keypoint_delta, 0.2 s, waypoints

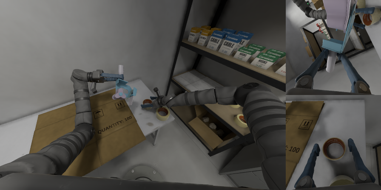R 38 623 509, -55 66 50, 67 -1 74, 105. L -139 370 506, 99 10 9, -13 82 56, 22. Camera 677, 0 72 69, 100 0 0

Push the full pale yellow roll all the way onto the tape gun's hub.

R519459486494500492505500506 L500500500502482487496518512
